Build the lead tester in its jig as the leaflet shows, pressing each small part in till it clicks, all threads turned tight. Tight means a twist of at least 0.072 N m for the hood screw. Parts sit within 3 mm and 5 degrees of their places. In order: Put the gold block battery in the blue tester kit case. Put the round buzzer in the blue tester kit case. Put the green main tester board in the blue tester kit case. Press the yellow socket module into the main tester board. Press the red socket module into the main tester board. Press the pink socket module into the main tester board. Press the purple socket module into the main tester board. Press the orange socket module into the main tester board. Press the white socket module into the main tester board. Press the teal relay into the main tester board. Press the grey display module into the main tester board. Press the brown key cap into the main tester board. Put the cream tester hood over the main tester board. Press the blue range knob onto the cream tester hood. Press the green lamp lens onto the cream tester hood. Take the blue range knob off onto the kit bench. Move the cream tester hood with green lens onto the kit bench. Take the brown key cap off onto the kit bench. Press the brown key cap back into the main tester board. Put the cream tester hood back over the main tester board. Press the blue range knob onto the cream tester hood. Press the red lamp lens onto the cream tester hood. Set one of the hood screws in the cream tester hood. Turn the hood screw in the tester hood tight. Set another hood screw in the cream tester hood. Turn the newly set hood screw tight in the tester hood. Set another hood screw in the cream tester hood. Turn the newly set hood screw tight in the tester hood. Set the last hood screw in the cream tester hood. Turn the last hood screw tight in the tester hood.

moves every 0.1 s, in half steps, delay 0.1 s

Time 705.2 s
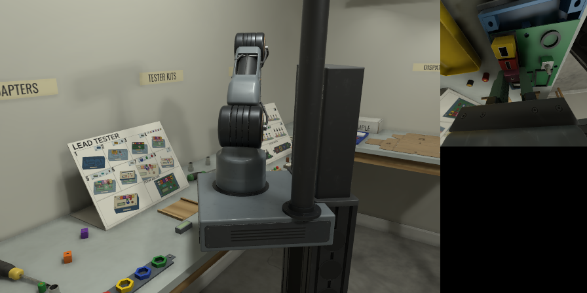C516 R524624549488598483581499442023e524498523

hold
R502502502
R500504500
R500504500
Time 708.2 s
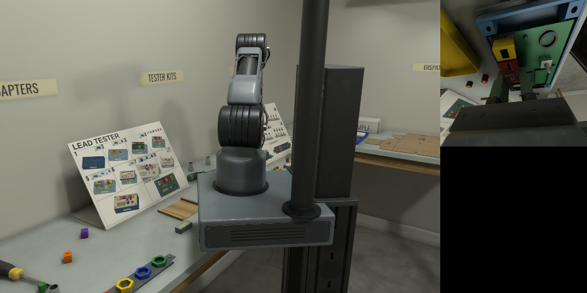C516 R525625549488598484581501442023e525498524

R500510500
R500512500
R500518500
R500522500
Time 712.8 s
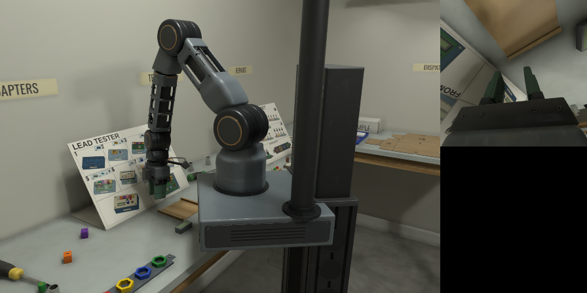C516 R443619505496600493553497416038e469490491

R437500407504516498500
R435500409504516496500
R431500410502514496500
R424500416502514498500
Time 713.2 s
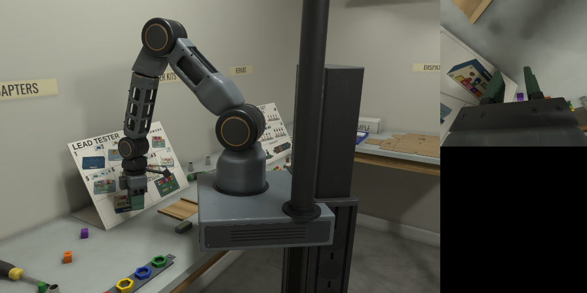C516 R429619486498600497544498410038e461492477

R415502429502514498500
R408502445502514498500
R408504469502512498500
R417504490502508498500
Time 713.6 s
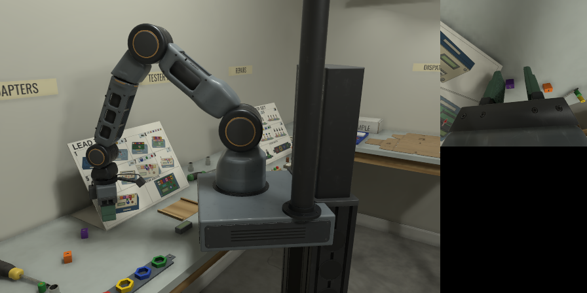C516 R411620472500600499535499406038e454498469

R430506501500504500500
R442510503500502500500
R458520503500502500500
R472526502
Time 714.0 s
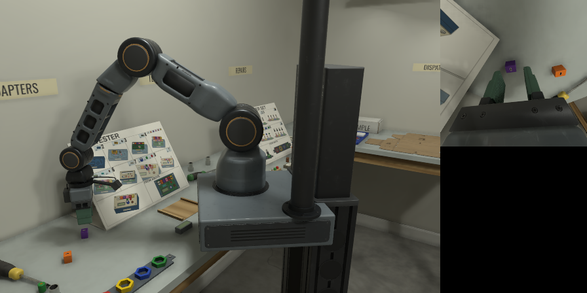C516 R396622472501600500531500405038e448506468

R486518501
R496506502
hold
hold
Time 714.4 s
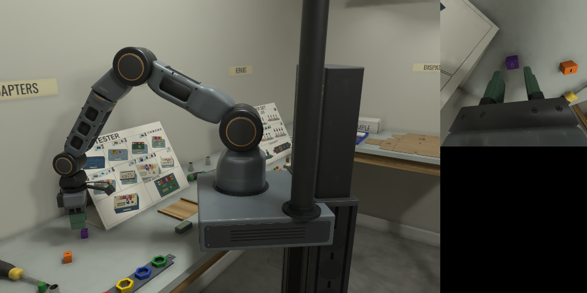C516 R394625472501600500531500405038e447509469

hold
R502520500500502500500
R502540502
R502542502500502502500
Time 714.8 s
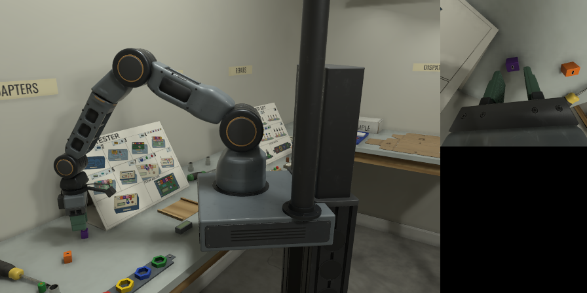C516 R395630472501600500530500405038e445512469

R502530500500502502500
R502516500
hold
R498500500
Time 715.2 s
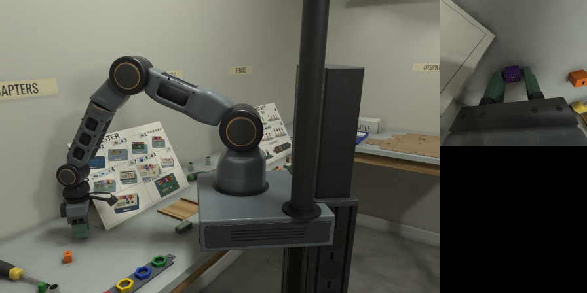C516 R395633472500600500529500404038e444514469

hold
hold
hold
hold
R500500500500500500462
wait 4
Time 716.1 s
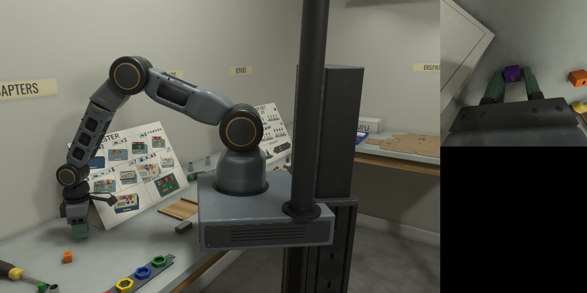C516 R395633472500600500529500404024e444514469

hold
hold
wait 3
R500480500
R502460498
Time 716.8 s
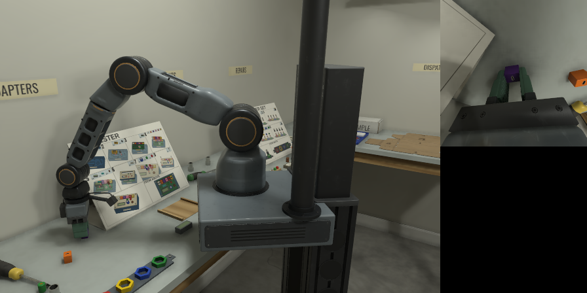C516 R395633472500600500529500404023e444513469

R504450496
R508450497
R514450501
R527450510500498500500
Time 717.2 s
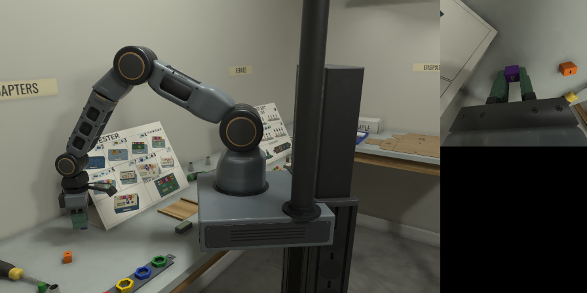C516 R396622472499600500529500404023e449505468

R554460526500494500500
R577470542500490498500
R590484551500486498500
R594494553500486500500
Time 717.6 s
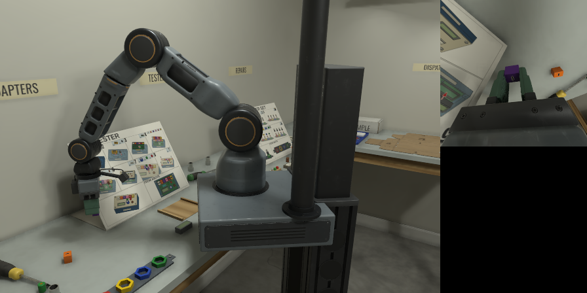C516 R411614480500600500536500407023e458494473

R596502556502484500500
R596506556502484498500
R596506556500484498500
R596506556500484500500
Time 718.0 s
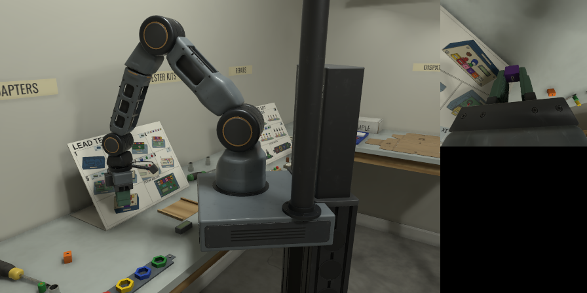C516 R429615490500600500545500411023e466489480

R596506558500484500500
R596506558502486498500
R594504559502486498500
R596502560500484500500
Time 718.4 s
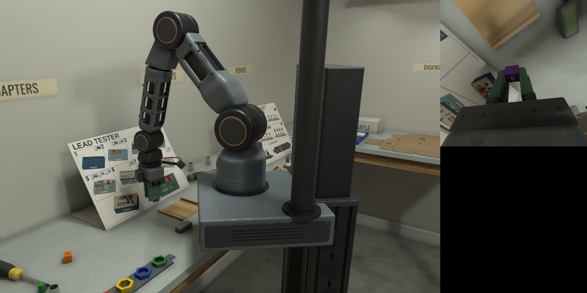C516 R452616503500600500556500417023e474486489

R596502560500484500500
R596502560502484498500
R594502559502484498500
R596502560500484498500
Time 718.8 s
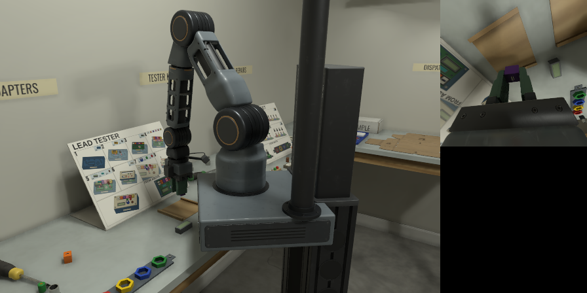C516 R470616514499600500565501424023e486484500

R596502560500484498500
R598502560500484500500
R598502560502484500500
R598502558502484498500
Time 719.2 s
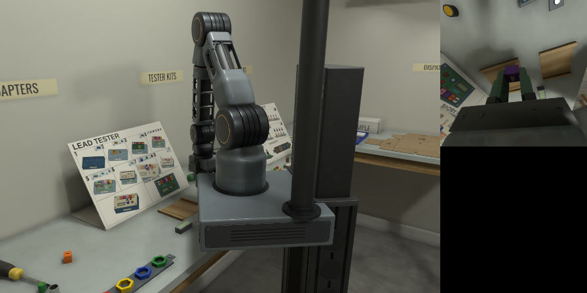C516 R493617527499600500574501433023e500485508

R598502556500486498500
R596502556500488498500
R588500551500490498500
R577500544
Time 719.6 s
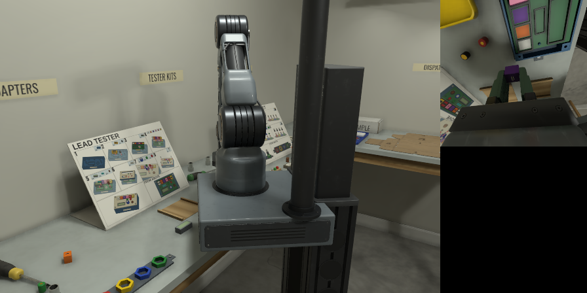C516 R513617538500600500580500440023e513486513

R561502537
R544502529500498500500
R523500518
R508500505
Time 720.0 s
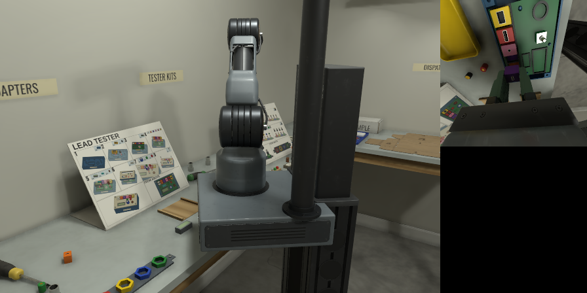C516 R523617544500600500581500441023e520488514

hold
hold
hold
R498516504502500500500
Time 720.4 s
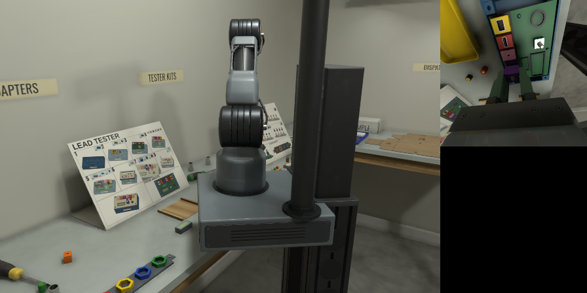C516 R523618544500600500581500441023e520488514

R498530504
R498532504
R500526502
R500514500
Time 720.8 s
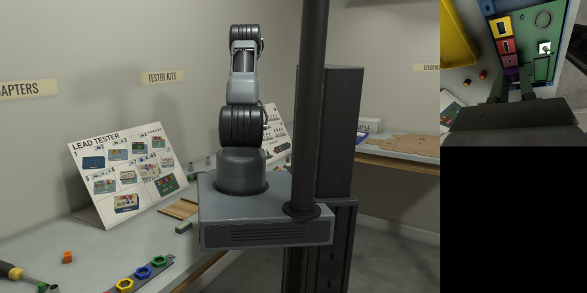C516 R522624544500600501581501442023e520493519

R500504500
hold
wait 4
R502500500500498500500
R502502502
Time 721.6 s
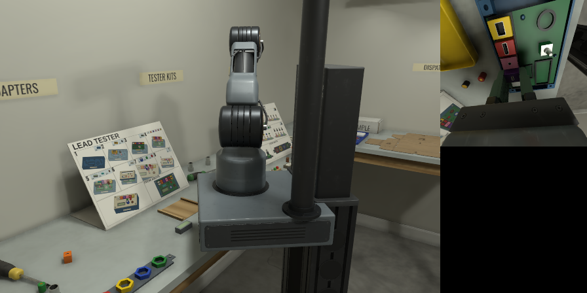C516 R523624544500600501582501442023e520493520

R500504500
hold
R500504498
R500506500
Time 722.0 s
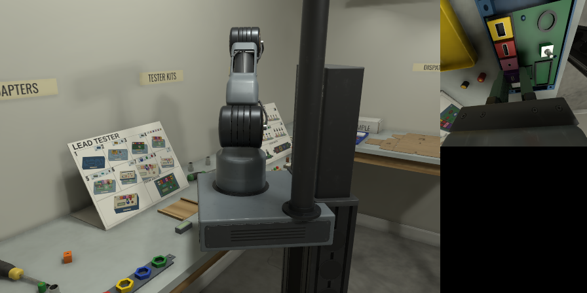C516 R523625544500600501582501442023e520494520

R500510500
R500514500
R500514502
R500518502
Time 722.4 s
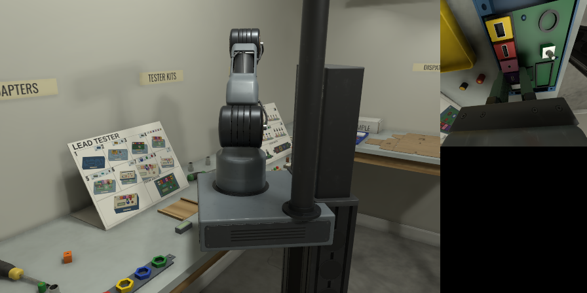C516 R522626544500600500582500442023e520495521

R500520500
hold
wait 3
R500514500
R500508500
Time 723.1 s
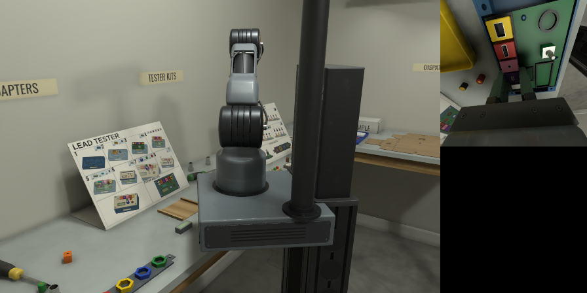C516 R522626544500600501582500442023e520495521

R500504500
R500502500500500500512
hold
hold
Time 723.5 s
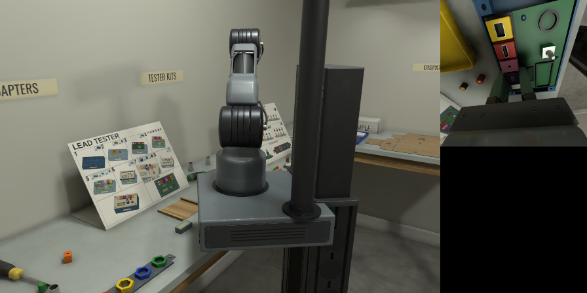C516 R523626544500600500582500442023e520495521

hold
hold
hold
hold
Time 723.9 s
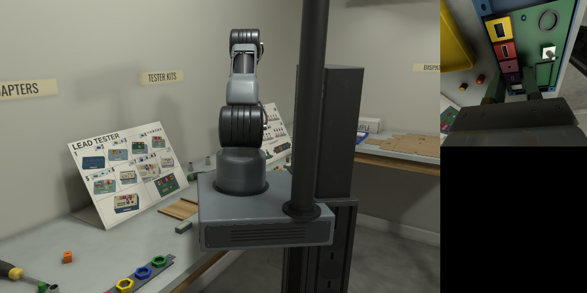C516 R523626544500600501582500442035e520495521

hold
R490472497
R473450492
R437456481500502500500
R408480473
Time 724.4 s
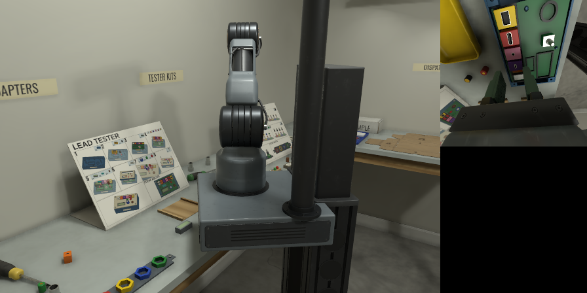C516 R513618542500600501581500441035e515489515

R392498466500506500500
R391504459500510502503
R395504452500512502500
R398504446500512502500
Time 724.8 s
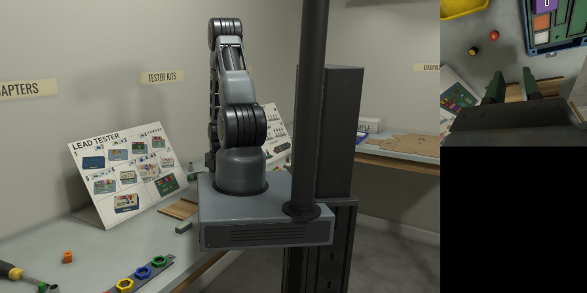C516 R494619534500600501578501437035e500487512

R403504436500512500500
R407504429498514500500
R412502423498514502500
R416502421500512502500
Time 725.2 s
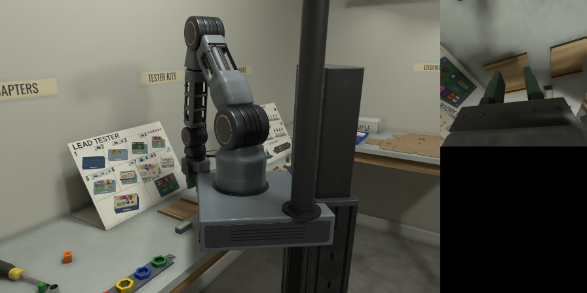C516 R474619520500600500571500430038e485487504

R418500417500512502500
R418500415500514500500
R418500415500514500500
R418502415498512502500
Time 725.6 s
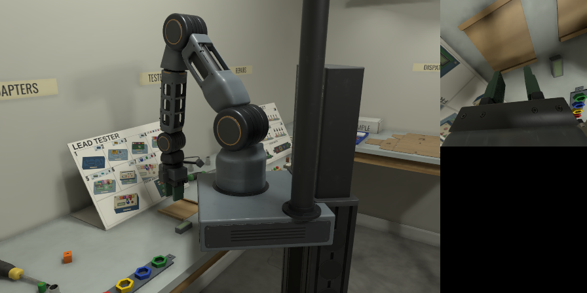C516 R455619500500600501563501423038e473487491

R418502415498512502500
R416502417498512502500
R418502415498512500500
R418502415498514500500
